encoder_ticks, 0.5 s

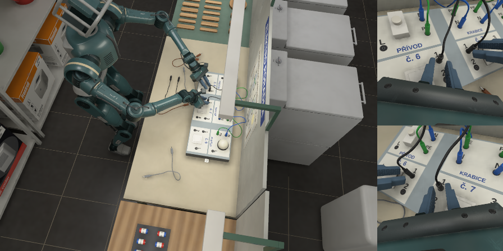R joints 69 21 -85 63 -115 34 12, 678 -50 71, 58 42 -70, 58 -81 0, 23. L joints 73 24 -93 69 -125 33 32, 670 61 73, 63 -36 -69, -50 -87 0, 23. Torso joints 407. Base. Camera 687 -1029 1572, -5 47 -88, 99 16 3
2838,2288,1078,2764,743,2432,2188,23,2877,2318,993,2836,622,2421,2415,23,407,0,0,2048

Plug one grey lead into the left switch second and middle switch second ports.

2903,2461,1090,3051,719,2567,2307,23,2961,2478,999,3112,630,2556,2491,23,407,0,0,2048
